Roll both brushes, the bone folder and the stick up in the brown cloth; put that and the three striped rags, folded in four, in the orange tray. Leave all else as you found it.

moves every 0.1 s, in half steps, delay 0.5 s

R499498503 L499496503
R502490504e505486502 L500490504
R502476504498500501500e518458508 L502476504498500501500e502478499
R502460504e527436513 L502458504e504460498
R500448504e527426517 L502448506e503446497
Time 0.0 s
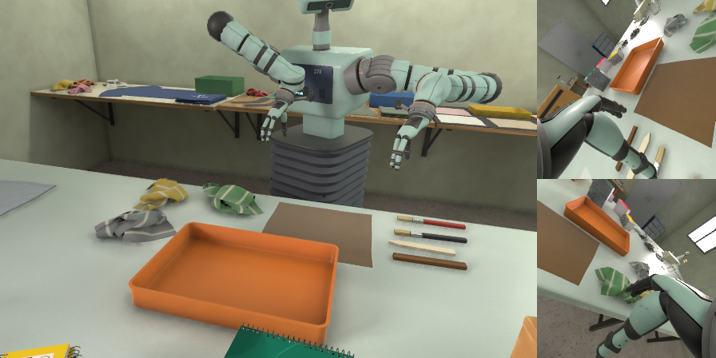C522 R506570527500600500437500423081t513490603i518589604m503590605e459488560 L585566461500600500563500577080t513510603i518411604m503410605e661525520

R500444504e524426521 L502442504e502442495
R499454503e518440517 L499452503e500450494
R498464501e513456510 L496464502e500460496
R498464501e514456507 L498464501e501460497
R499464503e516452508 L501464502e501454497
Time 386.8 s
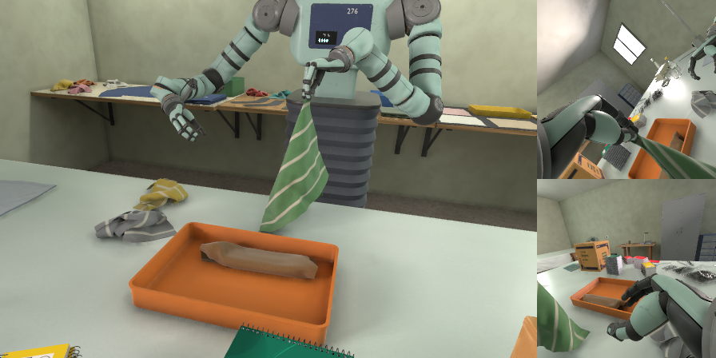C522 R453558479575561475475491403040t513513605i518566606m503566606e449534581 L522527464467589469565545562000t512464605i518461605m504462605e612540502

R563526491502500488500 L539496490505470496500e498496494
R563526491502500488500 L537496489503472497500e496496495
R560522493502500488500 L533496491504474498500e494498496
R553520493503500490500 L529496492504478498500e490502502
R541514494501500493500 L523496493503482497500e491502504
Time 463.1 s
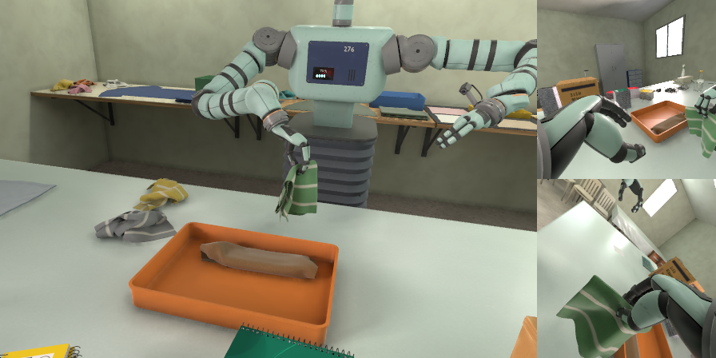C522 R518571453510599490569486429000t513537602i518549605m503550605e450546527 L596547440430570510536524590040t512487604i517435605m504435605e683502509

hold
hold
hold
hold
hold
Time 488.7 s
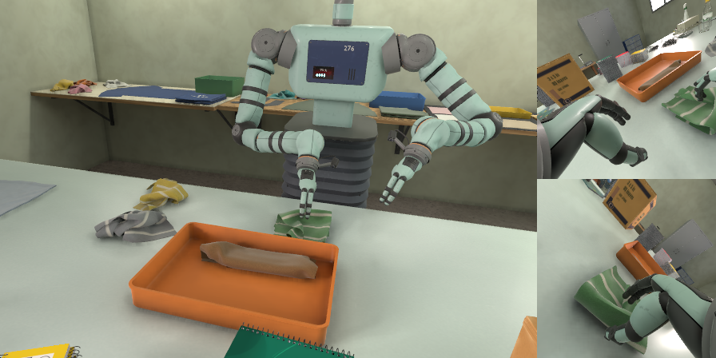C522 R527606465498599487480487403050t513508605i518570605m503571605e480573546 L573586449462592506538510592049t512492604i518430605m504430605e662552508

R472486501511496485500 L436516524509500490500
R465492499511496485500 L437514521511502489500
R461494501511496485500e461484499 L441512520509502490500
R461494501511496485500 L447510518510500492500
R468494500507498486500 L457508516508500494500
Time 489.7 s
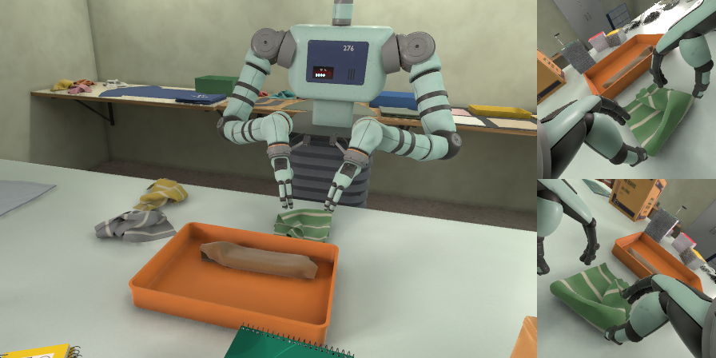C522 R514597465525597508487511401050t513508605i518570605m503571605e468568546 L541596460480596521538488592049t512492604i518430605m504430605e630565499

hold
R501498502
L502498499
R503498501 L504498498
hold
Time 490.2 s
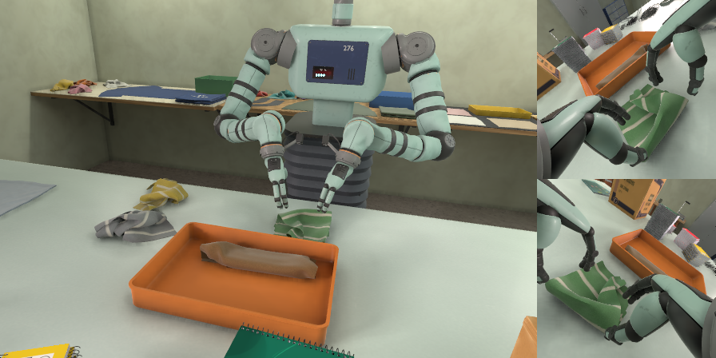C522 R512597465527596510488514402050t513508605i518570605m503571605e465567546 L538597461482596523538485592049t512492604i518430605m504430605e625565498

hold
R501498502
hold
R499496503499500498500 L500496500498498501500t501494500i500505500m500505500
R494494502498500496500 L501496497498492501500
R489492505498502494500 L500496496498486501500t500494500i500505500m500505500
R485490506498502494500 L501496493496484500500i500502500m500501500
R483488505497502493500 L501494491496480500500t501486498i500509499m500504499
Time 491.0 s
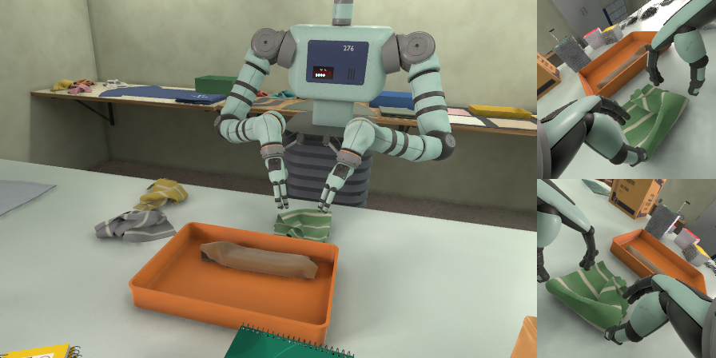C522 R512597465527596510488514402050t513508605i518570605m503571605e465567546 L538597461482596523538485592049t512492604i518430605m504430605e625565498

R481488506498502490500 L500494489496476502500t500498500i500502500m500501500
R479488507498502490500 L502496488496474500500t501487498i500509499m500506499
R477486507496504491500 L501494487496472500500t500506501i500497501m500500501
R477486507495504489500 L501494487496470500500
R477488507497504488500 L499496487494470500500
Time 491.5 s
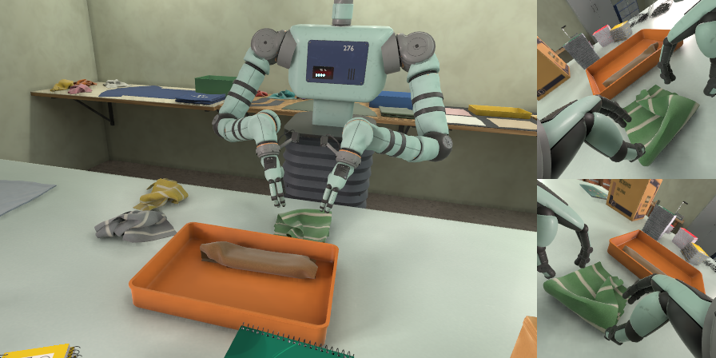C522 R509596466531595508488513402050t513508605i518570605m503571605e463567548 L539597459479596518527488595037t513485604i517435605m504435605e624566499

R474486506495504489500 L498496486494470500500i500498500e473506507
R476486505495504489500 L498496486495472498500e473500498
R476486505495504489500 L498496486497472497500e475496491
R479488507495502489500 L497496488497472499500e477492486
R481488506496502491500 L497498488497472497500e479490485
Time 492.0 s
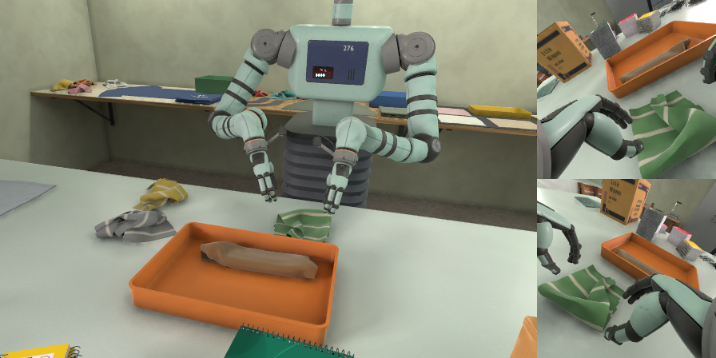C522 R503593467541591505486511402050t513508605i518570605m503571605e459566554 L538596455475596509501491600032t513483604i517438606m504437606e618569503

R480486504494504492500 L497498486497472497500e470492491
R481490506494504490500 L498500486497470497500e461498501
R480490504494504490500 L498502484497468497500
R482488503494506490500 L496506484498466496500
R482488503494506490500 L496508484498464496500
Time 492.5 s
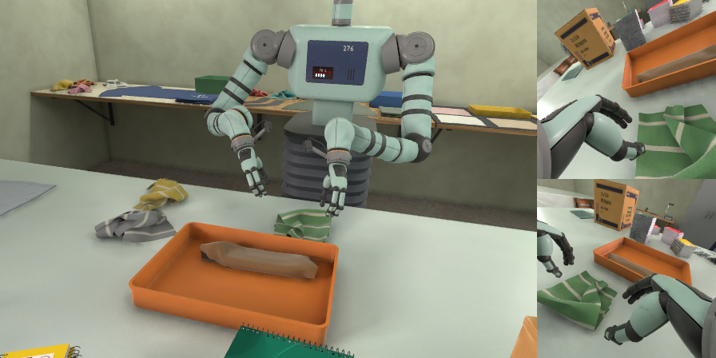C522 R497590468551586500484509402050t513508605i518570605m503571605e455564560 L538596450475597499474495596035t513485605i518437606m504437606e611569503

R482488503494504490500 L496510484497466497500e452488500
R481490501494504490500 L497512486496468495500e461480488
R481490501494504490500 L497512488497470497500e465478484
R484490502494504492500 L497512488497472499500e468478481
R486490503494504492500 L498514490499478498500e473480481
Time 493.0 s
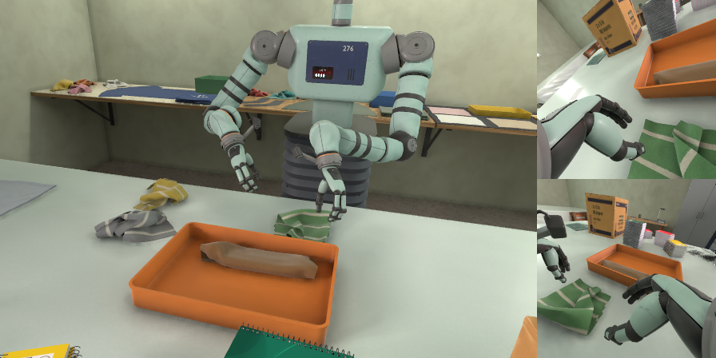C522 R491587469559581492480505402050t513508605i518570605m503571605e453564565 L536597445480597490446497584035t513485605i518437606m504437606e600568503

R486490503494504492500 L499514492499484498500e478482483
R489490505494504492500 L500512494499490498500e486486486
R489492505496502491500 L500514496500494500500e495490487
R491492504498500490500 L501518497e501492487
R493492503498500490500 L502522499e501492487
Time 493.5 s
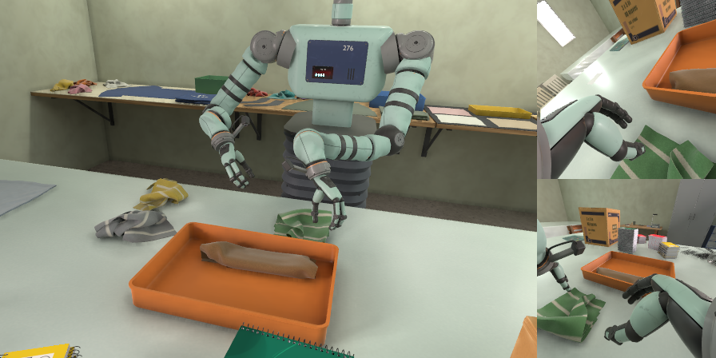C522 R486585469565574485477501403050t513508605i518570605m503571605e451563569 L535602441487598483424501565035t513485605i518437606m504437606e589563501

R493494505497500493500 L500520500e502490488
R495494504498500494500 L500514500e500490489
R499496503498500496500 L503508501e501494493
L504502500
L503498501
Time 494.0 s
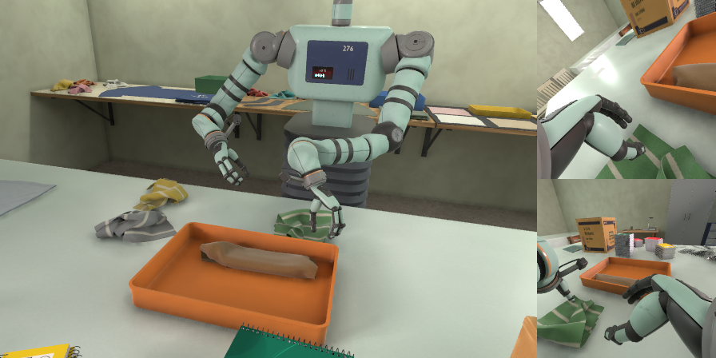C522 R482583469572567482475500403050t513508605i518570605m503571605e451563573 L535607439489598482419502559035t513485605i518437606m504437606e586560497

R503496501500500500500
hold
hold
L503498501
L503500501
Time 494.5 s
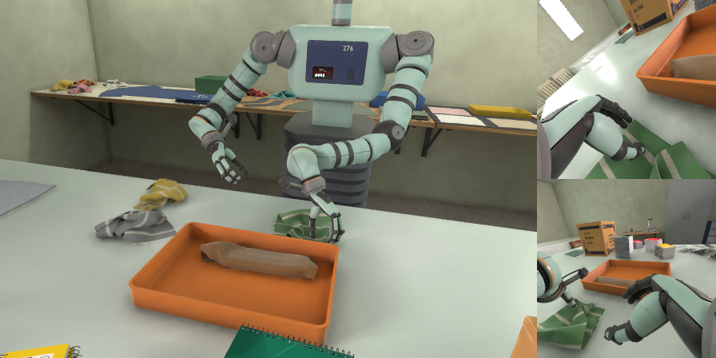C522 R481582470574564481475500403050t513508605i518570605m503571605e451562574 L534611439489598482419502559035t513485605i518437606m504437606e586559495

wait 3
L501498502
L501500502
Lm499499499
hold
hold
Lt499501500
hold
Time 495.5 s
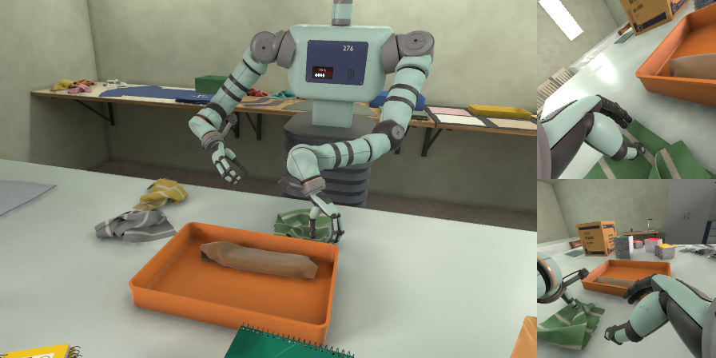C522 R481582470574564481475500403050t513508605i518570605m503571605e451562574 L534611439489598482419502559035t513485605i518437606m504437606e586559495

Lt499500500i500501500m500501501
Lt500491499i500507499m501502500
Lt502478495i500515497m501506499
Lt503466488i499522493m501511497
Lt503473489i499518494m500511497
Lt499514504i501491503m500501502
L503496501t499515505i501492503m500499503
Lt499506503i501498502m500498502
Lt501486496i500510497m500503499
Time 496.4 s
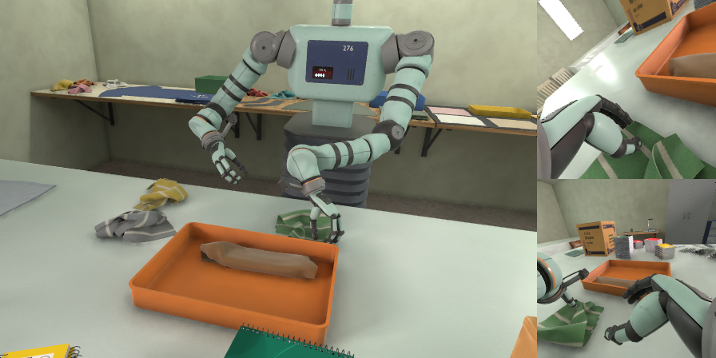C522 R481582470574564481475500403050t513508605i518570605m503571605e451562574 L534611439489598482419502559015t514471602i517447604m504440604e586559495

Lt500502500i500501500m499500500
Lt500504502i500498501
Lt500495498i500503499m500503499
Lt502478491i499515495m500507498
Lt504471484i499520491m501510496
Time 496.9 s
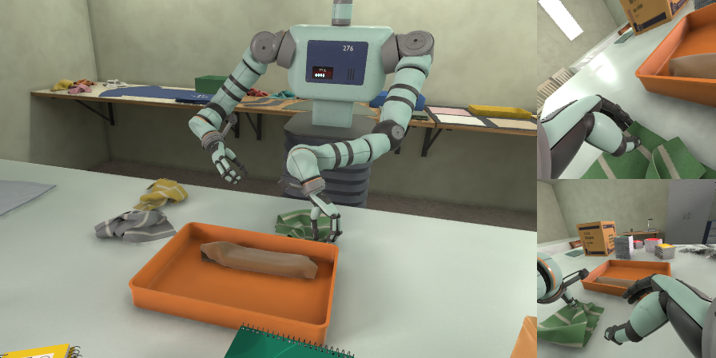C522 R481582470574564481475500403050t513508605i518570605m503571605e451562574 L534611439489598482419502559014t513473604i518446605m504445605e586559495

Lt504475486i499517492m501508497
Lt504474485i499518491m500507497
hold
Lt504473484i497519491m500508497
Li497520490m501509497
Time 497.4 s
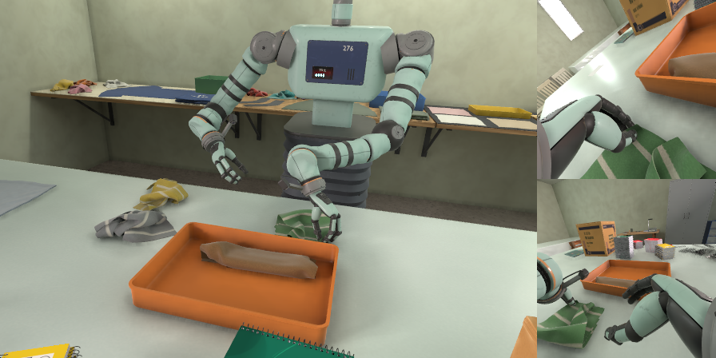C522 R481582470574564481475500403050t513508605i518570605m503571605e451562574 L534611439489598482419502559000t513464602i517453604m503450603e586559495

Lt504473484
Lt504472483i497521490m501510496
hold
Lt505470482i498521489
Lm499508496
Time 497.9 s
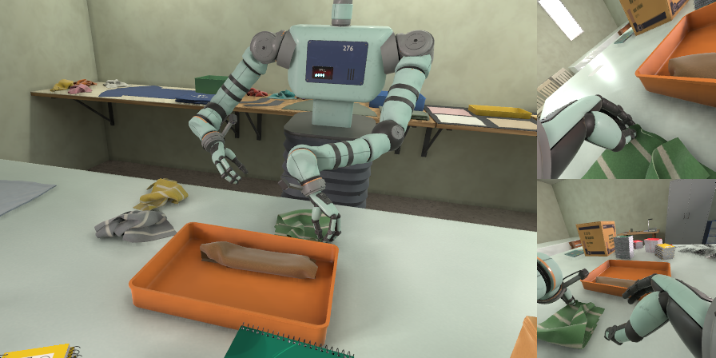C522 R481582470574564481475500403050t513508605i518570605m503571605e451562574 L534611439489598482419502559000t514463602i519453604m503451604e586558495

hold
Li498521489m500509496
hold
Lt505469481
Li498522488
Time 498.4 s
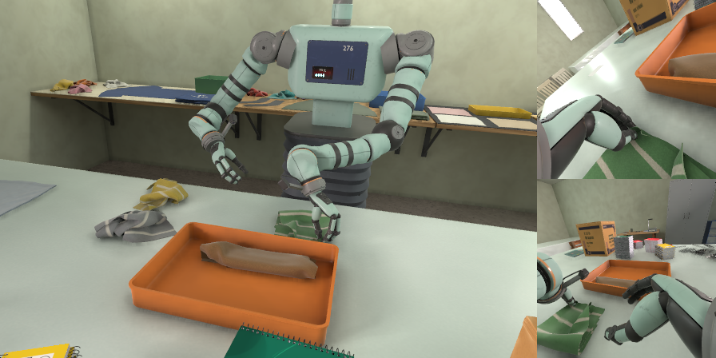C522 R481582470574564481475500403050t513508605i518570605m503571605e451562574 L534611439489598482419502559000t513464603i518454604m505454603e586559495

hold
hold
L503486503498506501500
L506474504496510502500
L507466506495514504500
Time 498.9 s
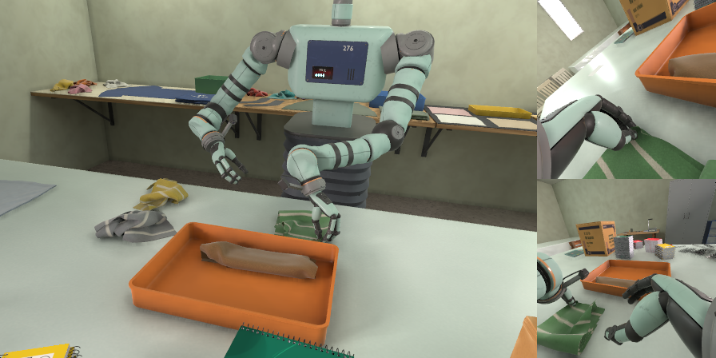C522 R481582470574564481475500403050t513508605i518570605m503571605e451562574 L534611439489598482419502559000t513464603i518454605m504454604e586559495

L508458508494518507500m500509495
L508454510494520507500
L510454509494520507500
L510458509492520508500e545502488
L510462509492520508500
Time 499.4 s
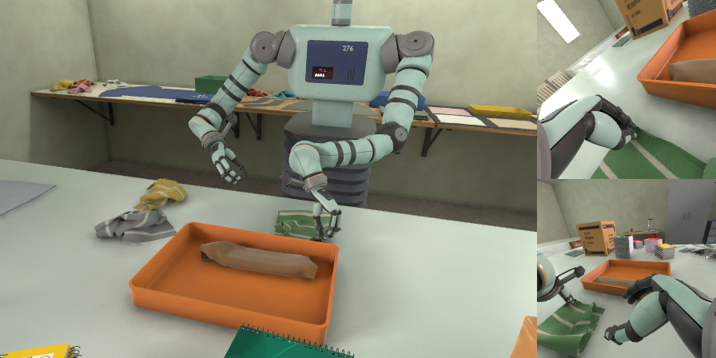C522 R481582470574564481475500403050t513508605i518570605m503571605e451562574 L535608440487597481423502563000t513464603i517453605m505454604e589560496

L510464509492520508500
L510466509493520509500
L510466509492520512500
L511466511492520512500
L511466511492520512500
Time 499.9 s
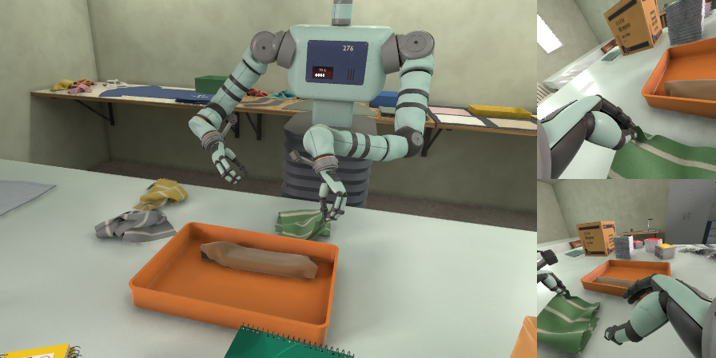C522 R481582470574564481475500403050t513508605i518570605m503571605e451562574 L536596442477595478436502577000t513464603i517453605m505454604e600563495

L509468511490522513500e553482482
L510468509491522515500e556478479
L511466511493520516500e554480484
L511466511493520516500
L509466511493520514500
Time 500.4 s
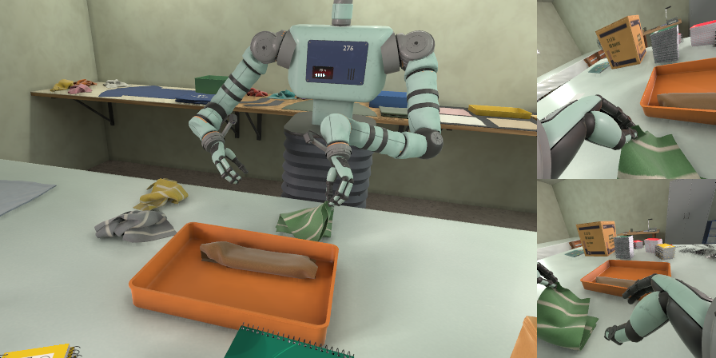C522 R481582470574564481475500403050t513508605i518570605m503571605e451562574 L538587444463590477452503588000t514464603i517453605m505454604e613563493

L509466511495520513500
L511466511497520514500
L510466509497520514500
L509464507496520517500e546468492
L510460509497520519500t505469481e546464492
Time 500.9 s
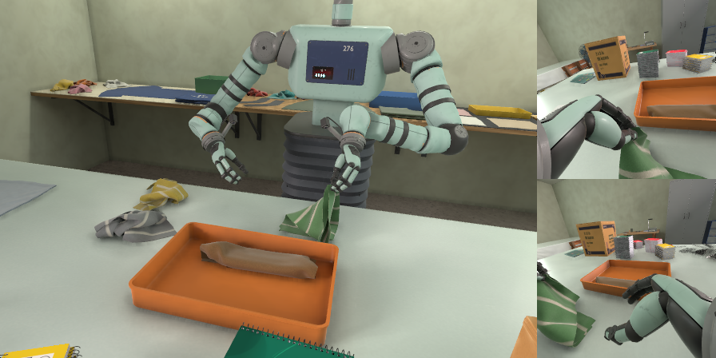C522 R481582469574564481475500403050t513508605i518570605m503571605e451562574 L540578447447582479469505595000t513464603i517454605m505454604e628558489

L508458510499522518500e545464494
L508458510499522518500e544462497
L508458510499522518500
L508462510499520518500
L508464508501520517500
